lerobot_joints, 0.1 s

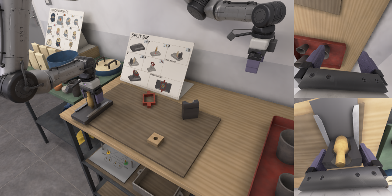R joints -3 28 -102 107 -8 -80 12, -51 -76 87, 0 0 -100, -100 0 0, 84. L joints 41 23 -43 77 42 -97 32, 578 210 284, 0 0 -100, 0 100 0, 94. Torso joints 632. Base. Camera 660 -568 633, -50 65 -57, 82 57 -6
{"right_j1.pos": -2.6, "right_j2.pos": 28.2, "right_j3.pos": -101.7, "right_j4.pos": 107.2, "right_j5.pos": -8.2, "right_j6.pos": -80.0, "right_j7.pos": 11.6, "right_grip.pos": 89, "left_j1.pos": 41.4, "left_j2.pos": 23.5, "left_j3.pos": -43.1, "left_j4.pos": 77.2, "left_j5.pos": 42.4, "left_j6.pos": -96.9, "left_j7.pos": 31.8, "left_grip.pos": 100, "t1.pos": 632.5, "forward.pos": 0.0, "left.pos": 0.0, "turn_left.pos": 0.0}

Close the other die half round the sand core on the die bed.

{"right_j1.pos": -2.6, "right_j2.pos": 28.4, "right_j3.pos": -101.7, "right_j4.pos": 108.2, "right_j5.pos": -8.2, "right_j6.pos": -80.8, "right_j7.pos": 11.4, "right_grip.pos": 89, "left_j1.pos": 41.4, "left_j2.pos": 23.5, "left_j3.pos": -43.1, "left_j4.pos": 77.2, "left_j5.pos": 42.4, "left_j6.pos": -96.9, "left_j7.pos": 31.8, "left_grip.pos": 100, "t1.pos": 632.6, "forward.pos": -0.2, "left.pos": 0.0, "turn_left.pos": 0.0}
